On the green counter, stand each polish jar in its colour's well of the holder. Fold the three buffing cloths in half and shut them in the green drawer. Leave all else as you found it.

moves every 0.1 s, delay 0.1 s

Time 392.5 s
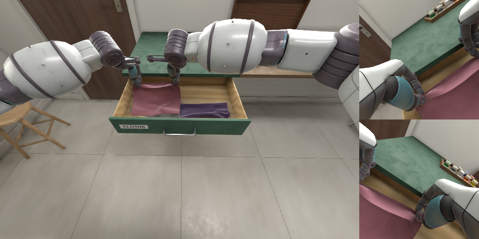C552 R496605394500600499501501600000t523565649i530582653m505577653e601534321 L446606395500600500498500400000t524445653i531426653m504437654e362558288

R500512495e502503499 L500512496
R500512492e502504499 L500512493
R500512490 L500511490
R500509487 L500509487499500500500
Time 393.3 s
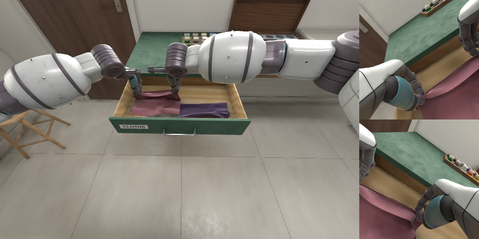C552 R496612386500600497501503600000t523565649i530582653m505577653e603537320 L446613387500600497498497400000t524445653i531426653m504437654e359561284

R500506487493500500500 L500506485493500500500
R500507487492501500500 L499507486493500501500
R500507488492501501500 L499508486492500501500
R500509489493500501500 L500508487492500500500
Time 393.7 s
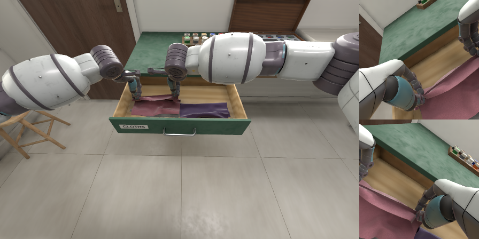C552 R496615380500599488502512599000t523565649i530582653m505577653e603538320 L446616381500599488498488401000t524445653i531426653m504437654e359561283

R500510490493500500500 L500510488492500500500e500498501
R500511491493500500500 L500510489493500500500
R499511492494500500500 L500510490494500500500
R500510493496500500500 L500509492496500500500
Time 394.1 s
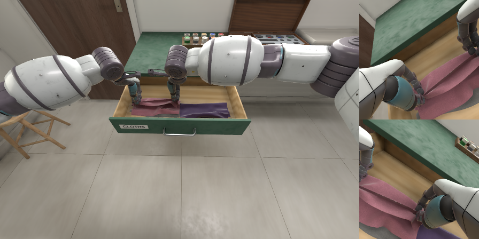C552 R496619376499598478502522598000t523565649i530582653m505577653e603540320 L446620375500598478498478402000t524445653i531426653m504437654e359561284

R500508494497500500500 L500508493497500500500
R501506496 L500506495498500500500
R501504498499500500500 L500504496498500500500
R500502499 L500502498
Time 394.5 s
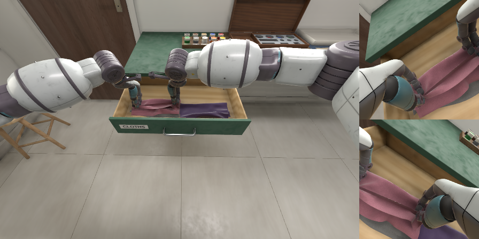C552 R496622374499597475502525597000t523565649i530582653m505577653e603542319 L446623373500597475498475403000t524445653i531426653m504437654e359562283

hold
hold
hold
hold
hold
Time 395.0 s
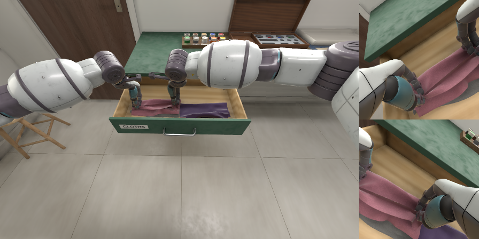C552 R496622374499597475502525597000t523565649i530582653m505577653e603542319 L446623372500596474498474404000t524445653i531426653m504437654e359562283

R501501497 L500501499
R501502495t503523487m501492497 L500502497t502465482i498519492
Rt501509495i499488497m501497499 L500502497t501479489i499511495m502502497
Rt499482503i499499500m500506501 Lt498507498i499496500m501485500
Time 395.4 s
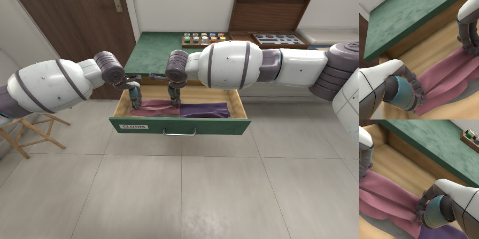C552 R496623372499597475502525597000t523565649i530582653m506577653e603542319 L446623372500596474498474404000t524445653i530425653m504437654e359562283

Rt498463504i499507501m500512501 Lt498526501i500486502m501475501
Rt499462504i500510502m500514502 Lt497531501i499484502m501478501
Rt499472502m500509501 Lm500483501
Rt500489501 Lt499511500i500495500m500493500
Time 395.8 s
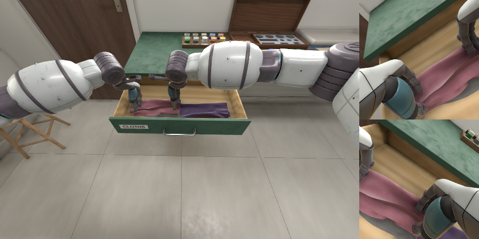C552 R496623372499597475502525597037t522531653i530589655m506589654e603543319 L446623372500596474498474404036t522469653i530412655m506414654e359562283

Rt500497500i500500499 Lt500502500
Ri500500499
hold
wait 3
R500497500 L500497499501500500500
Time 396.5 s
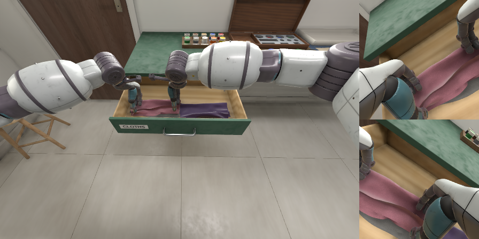C552 R496623372499597475502525597045t521526653i530591654m506591654e603543319 L446623372500596474498474404045t521475653i530409655m506409654e359562283

R500493500501500500500 L500493499
R501487499502500500500 L500487499503500500500
R501483499504500500500 L500483499504500500500
R501481499505500500500 L500481499505500500500
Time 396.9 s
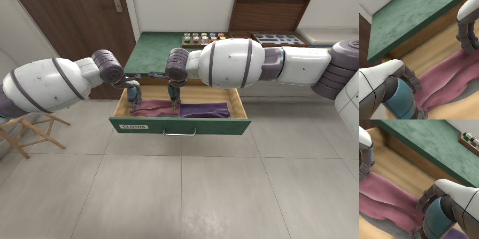C552 R496619372499597476502524597045t521526653i530591654m506591654e604541319 L446620371500597477498477403045t521475653i530409655m506409654e358561282

R500481499505500500500 L500481499505500500500
R501481499505500500500 L500481499505500500500e495490497
R501481499505500500500 L500481499506500500500
R502481499505500499500 L501481499505500500500
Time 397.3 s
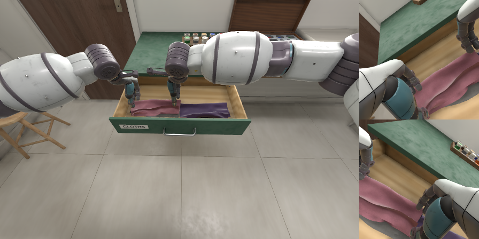C552 R496612372499599484502516599045t521526653i530591654m506591654e606538318 L446612371500599483498483401045t521475653i530409655m506409654e356559281

R501482499504500499500e503487499 L500483498504500500500
R500486500503500500500 L500485500503500500500
R500490500 L500490500
R500495500 L501495500501500500500
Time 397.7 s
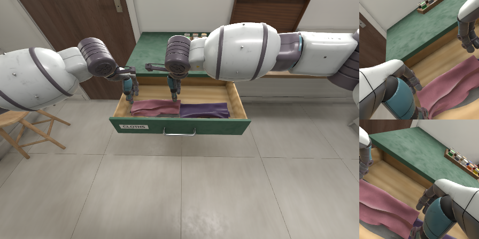C552 R497605372499599489502511599045t521526653i530591654m506591654e607533318 L446606371500599489499489401045t521475653i530409655m506409654e354556279

hold
hold
hold
R499504500501499500500t500503500i500498500m500497500 L500504500t500496500i500504500m500503500
R499509500502499500500t500505500i500495500m500495500 L501509500501500500500t500495500i500505500m500507500
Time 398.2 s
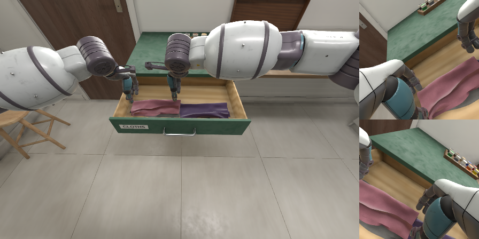C552 R497604372499599489502511599045t521526653i530591654m506591654e608533318 L446605371500599490499490401045t521475653i530409655m506409654e354556279

R498516500503500499500i500491500 L501515500503500500500t500495500i500505500m500505500
R497520500504500499500t500504500i500496500m500495500 L502520500505500500500t500496500i500505500m500505500
R496523500506500499500t500503500i500496500m500495500 L501523499506500500500t500496500i500505500m500505500
R497525500506500500500t500503500 L501524499506500500500
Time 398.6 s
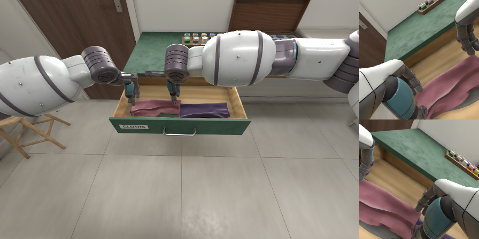C552 R496611373500600494501506600033t522531653i530584654m506585654e607536318 L447611371500600494498494400033t522469653i530416655m506416654e354558278

R498526499505500500500i500499500m500499500 L501524499505500500500t499500500i500501500m500501500
R499525500t501514497i500491498m500496499 L501524500t500492498i500506498m500502499e500508496
R499524500t500501500i500499500m500500501 L501523500t500499500i500501500m500501500e500506498
R500523501t500508498i500496499m500497499 L500522500501500500500t500499500i500501500m500501500
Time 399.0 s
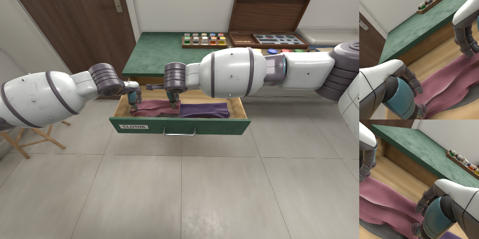C552 R495621373500600499501501600021t522538652i530579653m506581654e605542318 L447621372500600500498500400024t521464652i530421654m506419654e353563276

R500518500t499494501i500504501m500502500 L500518499t501492498i500505499m500503499
R500513500501500500500i500503501m500501500 L500512500t500500501i500499500m500499500
L500506500t500501501
R500503500t500497501 Lt499506502i500496501m500498501
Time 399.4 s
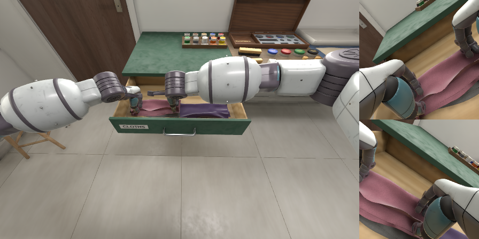C552 R495627373500600500501500600026t521536652i530581654m506582654e605546318 L447627372500600500498500400019t522461652i530422654m506420654e354565275

hold
Lt500501500
L500500500
hold
L500501500
R500501500 L500502500
R500502500 L500502500
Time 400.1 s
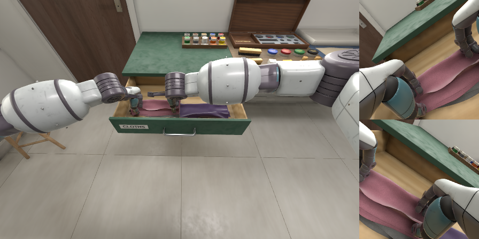C552 R495628373500600500501500600028t521534653i530582655m506582654e604546318 L447628371500600500498500400026t521465653i530419654m506419655e354565275

R500503500 L500502500
L500502500
R500502500 L500502500
L500502500
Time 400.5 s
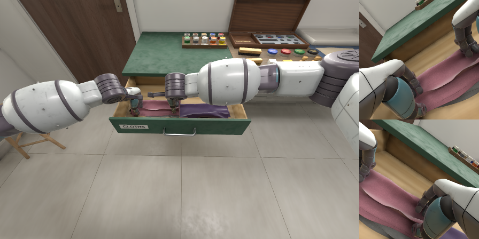C552 R495628373500600500501500600028t521534653i530582655m506582654e604547318 L447628371500600500498500400025t521465653i530419654m506419654e354566275

L500502500
R500502500t500501500 L500502500
hold
L500502500
hold
Rm500501501
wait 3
R500502500
Rm500502500
Rt500499500i500501500m500503500 Lt500501499i500498500m500498500
Ri500502500m500504500 L500502501500500500500t500502499m500497500
R500501501i500501500
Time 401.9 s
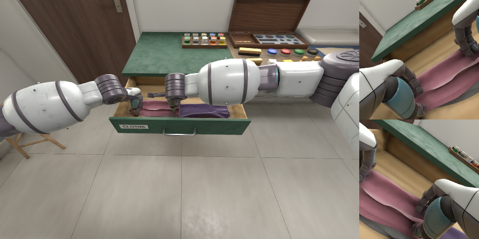C552 R495628373501600500501500600028t521534653i530582655m506582654e604547318 L447629372500600501498501400025t521465653i530419654m506419654e354566275

R500501502t501496500i500503500m500505501 Lt500504500i500496501m500495501
R500502503t501497500 L500502501t500505501i500495501m500495501
Rt501494500i500504500m500507501 L500502502i500493501m500493501
R500502502t500496500i500501500m500505501 L500502502500500500500t500502501
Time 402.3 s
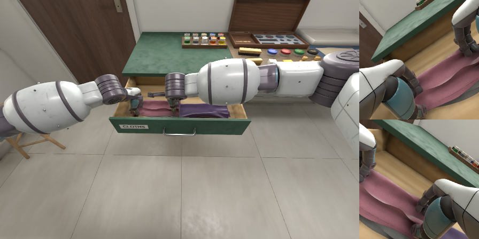C552 R495629374500600500501500600033t522532653i530584654m506585654e604547318 L447629372499600501498501400032t521468653i530417655m506416654e354566275

R500501502t500493500i500505500m500508501 L500502502t500502500i500492500m500493501
R500501502t500495500i500503500m500506501 Lt500501500i500495500m500496501
R500502502t500493500i500506500m500509501 L500502502t500503500i500493500m500494501
R500502503i500502500 Lt500502500i501496500m500496501
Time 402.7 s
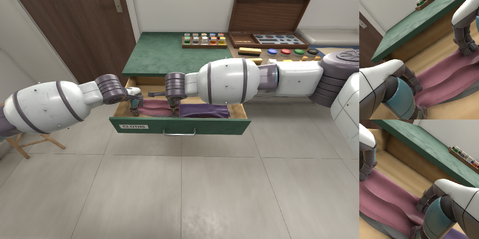C552 R495628374500600500501500600043t522526653i530588654m506590654e604547318 L447629372499600502498502400041t521471653i530410655m506411654e354566275

Rt500494500i500503500m500508500 L500501502t500504500i501494500m500493501
R500502502t500495500i500502500 Lt500502500i500497500m500495500
R500502502t500495500i500503500m499507500 L500502502t500504500i500496500m500493500
R500501503t500495500i500504500m499506501 Li499500500
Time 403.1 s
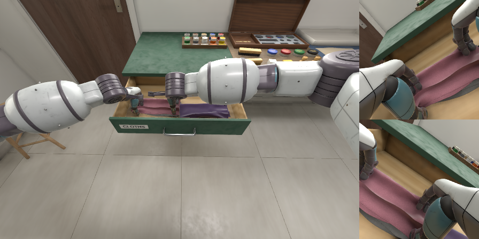C552 R495629375500600500501500600053t522520653i530592654m506596654e604547319 L447629373499600502498501400048t521474653i530405655m506407655e354566275

Rt500496500i500505500m499507501 L500502502t501504500i500499500m500494500
R500502503t500499500m500505501
Rt500502500i499500500
R500502501500500500500t500511500i500494500m501497500 Lt500501500m500498501
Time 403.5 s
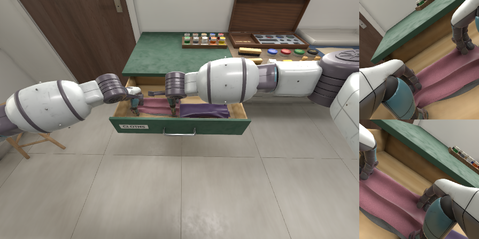C552 R495629376500600500501500600062t521516653i530597654m505600654e604547319 L447629373499600502498502400055t521478653i530404655m506402654e355566276

Rt501520498i500487499m501493500 Li500501500m500499501
Rt502528495i500482497m501490498 Lm500500501
Rt501519496m500491498 L500502501500500500500m500501501
Rt500507499i500494499m500493499
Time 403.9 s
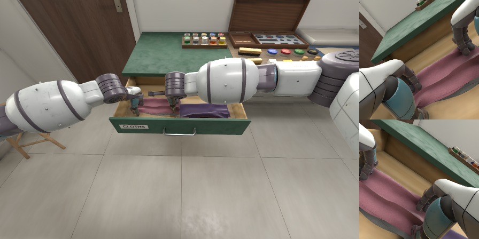C552 R495629376501600501501499600036t522534651i530585653m506595654e604547319 L447629374499600502498502400055t522479653i530404655m506402654e355566275

Rt499496502i500501501m500496501 L500502500m500501501
Rt499493503i500503502 Li499500500
Rt499494502
Rt500496501m500498501 Lm500501500
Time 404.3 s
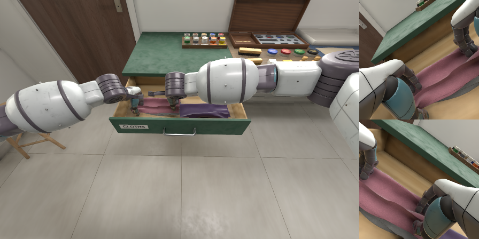C552 R495629376500600500501500600025t522539651i530580653m506588653e604547319 L447629374499600502498502400054t522479653i530405655m506404655e355566275

Ri500500501
Rt500498501 Li501500500
Lm500501500
Rm500498500
Rt500502500i500498500m500497500 Lm500502500
Ri500499500 L500501500
R500501500t500501500 L500500500
R500500500
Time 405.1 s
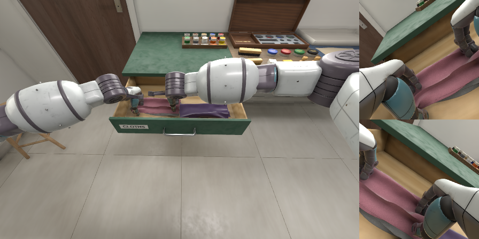C552 R495629376501600501501499600026t522536653i530579654m506585654e604547319 L447629374499600502498502400054t522479653i530405655m506405655e355566275

R500499500 L500499500
R500498500t500499500 L500498500
R500497500 L500496500m499501500
R500495500 L500495500m499500500
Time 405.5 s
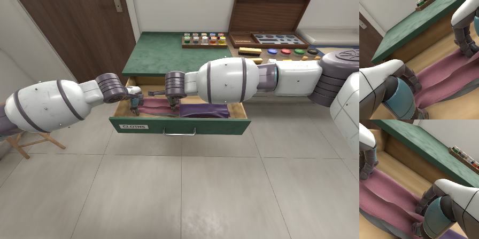C552 R495628376501600500501500600026t522536653i530579654m506584654e604546318 L447628374499600502498502400053t522479653i530405655m506406655e355566275

R500492500 L500492500m500499500
R500488501t500498500i500504500m500499500 L500489500499500500500
R501481501499500500500t500497500m499500500 L500483500498500500500
R501478500498500500500 L500480500
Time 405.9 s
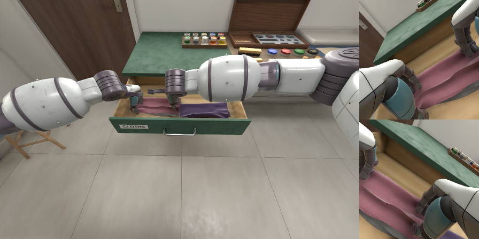C552 R495625376500600500501500600027t522535653i530580654m506584654e604545318 L447625374499600501498501400053t522479653i530405655m506405655e354565276

R501485499 L500486500499500500500
hold
L500501500
R500500501
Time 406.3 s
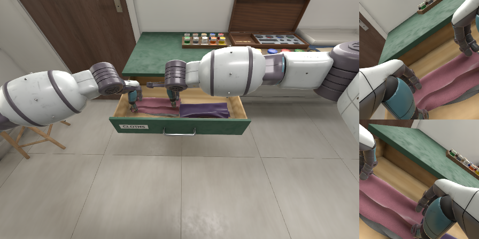C552 R495620375500600499501501600031t521532653i530583654m505584654e605542319 L447620373500600500498500400054t522479653i530405655m506405655e354563277

hold
L500499500t500498500i500502500m500502500
R501496499 L500497500t500499500i500501500m500501500
R501492499 L500494500t500490499i500506499m500503499
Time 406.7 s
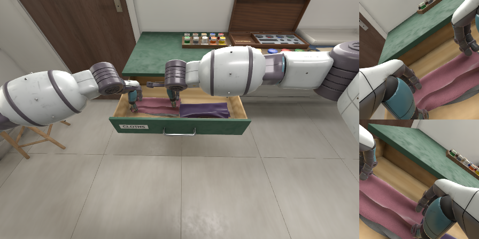C552 R495619375501600498501502600032t521532653i530583654m505584654e605542318 L447620373500600500498500400053t522479653i530405655m506405655e354563276

R502486500 L501490499t500499500i500501500m500502500
R502482500 L501487499t500498500i500502500m500501500
R503476500 L501485499t501487498i500509499m500506499
R504473499t500498500i500502500m500502500 L501483500t499500500i500501500m500501500
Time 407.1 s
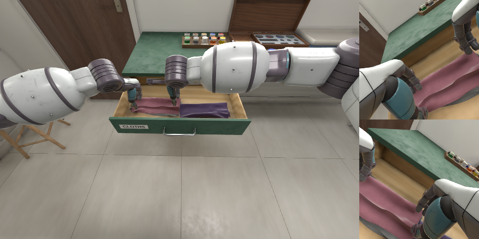C552 R496615375501600499501501600032t521532653i530583654m505584654e606539318 L448616373500600500498500400046t522475653i530408654m506408654e354562277

R507468499t500495500i500506500m500506500 L501480500t500494499i500504499m500503499
R510466498t500491500i500509500m500509500 L501477499t499507501i500496501m500499501
R517465498t500489500i500511500m501511500 L503475498501500500500
R525469498t500488500i500511500m501511500 L506473497502500500500e500489504
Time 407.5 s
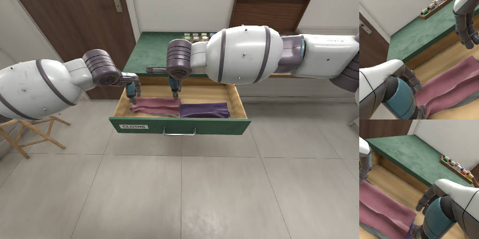C552 R498602375500600499501501600041t521528653i530589654m505589654e609533317 L448609373500600500499500400038t522469653i530412654m506411654e354560277

R532475497t500488500i500511500m500511500 L511473497505500500500
R537480498t500488500i500511500m500511500 L516473495508500500500
R540486496t500488500i500511500m500511500 L523477493511500500500
R541487497t500488500i500512500m500511500e534491476 L529481492512500500500
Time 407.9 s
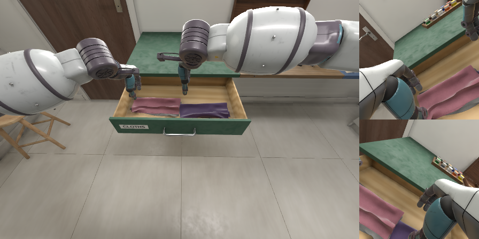C552 R510592374500600499501501600069t521513653i530602655m506603654e620528311 L452598372500600506499506400044t521474653i530410655m506410655e354557279

R541488497t500489500i500512500m500511500e533492475 L534488491514500500500
R541489497t500489500i500511500m500511500e532493474 L535492491515500500500
R541490497t500489500i500511500m500511500 L536495490517500500500
R541489497t500489499i500509500m500511500 L536495490518500500500e518517514
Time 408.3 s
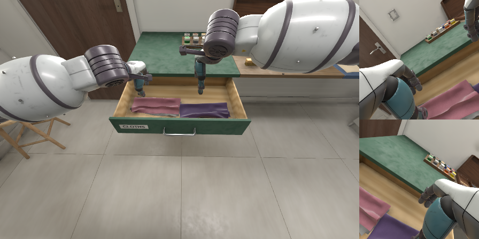C552 R527587372500600499501501600097t521499653i530617655m506617654e633525301 L464591369500597525499525403044t521474653i530410655m506410655e358560283

R541489497t500491499i500506500m500510500 L537496490518500500500e520519515
R541489496i500505499 L536496489519500500500e522522514
R541489497 L535498486519500500500e524527513
R541488497 L533498483520500500500e524528511
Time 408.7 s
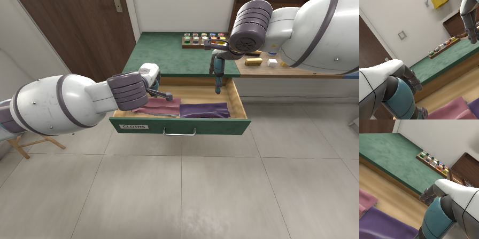C552 R543583371501600499501501600119t521487652i530627654m506629655e645524289 L479589366500588548499548412044t521474653i530410655m506410655e366568289

R541488497 L531499478520500500500e525529509
R541489496 L528499474521500500500e523529505
R539489496 L523501469521500500500e520529501
R537490497 L518502466520500500500e517528498
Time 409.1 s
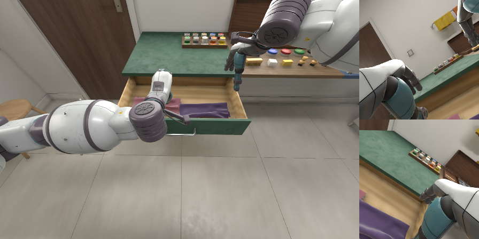C552 R559578370501600499501501600119t521487652i530630654m506630654e654523277 L491587359501571570499570429044t521474653i530410655m506410655e375579292

R533491498 L513504464519500500500e514527494
R530492498500500500500 L509504463519499500500e511525492
R525493498 L507505462519499499500e510524491
R521495498 L507505462518500500500e509525489
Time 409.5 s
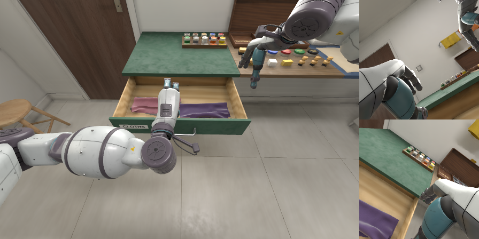C552 R573574369501600499501501600119t521487652i530630654m506630654e661523267 L497586345501550587499587450044t521474653i530410655m506410655e380589290

R516496499 L507505463516500500500e508532480
R511497500 L506506464515499500500e508534477
R506498500 L505509464514499500500e508533475
L505512465513500500500e506533471
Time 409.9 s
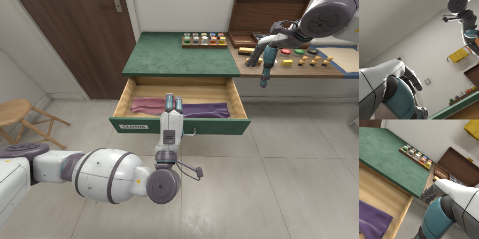C552 R580572368500600499501501600119t521487652i530630654m506630654e663523262 L500587330502529596500596471044t521474653i530410655m506410655e384601283

L506518468510500500500e505529472
L505524472507500501500e506522478
L504530480504500501500e505516484
L503535487e502518478
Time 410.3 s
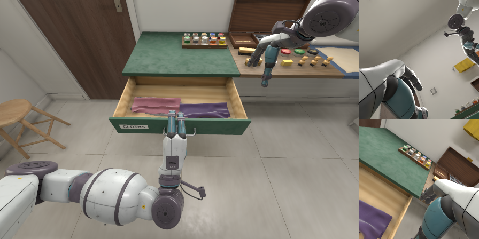C552 R581572368501600499501501600119t521487652i530630654m506630654e664523261 L502592317502515599500599485044t521474653i530410655m506410655e386612274

L502536494e501519472
L501535496e501515476
L500532499e501509487
R500500500 L500530500500500500500e502506493
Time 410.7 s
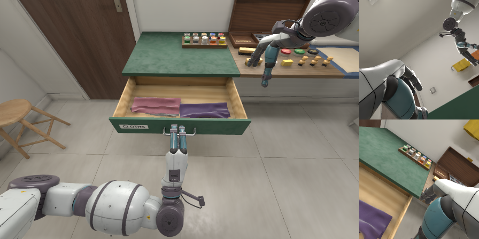C552 R581572368501600499501501600119t521487652i530630654m506630654e664523261 L503606314502514599500599486044t521474653i530410655m506410655e387619265

L500528501e503505495
L500525500e504504495
L500521502e503503497
L501518505e503503499
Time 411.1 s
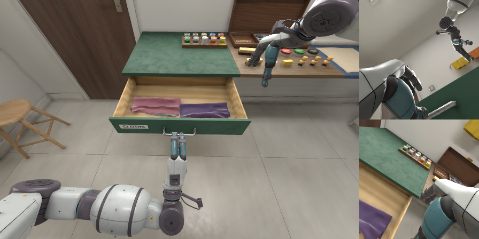C552 R581572368501600499501501600119t521487652i530630654m506630654e664523261 L503617314502513599500599487044t521474653i530410655m506410655e388620262

L501515507e503502500
L501512508e503501501
L500508507e502500501
L500506505e502501501
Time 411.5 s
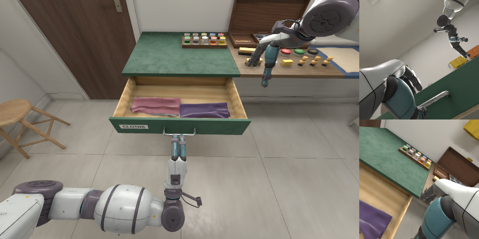C552 R581572368501600499501501600119t521487652i530630654m506630654e664523261 L503623316502513599500599487044t521474653i530410655m506410655e389621262

L500504503e501500501
hold
hold
hold
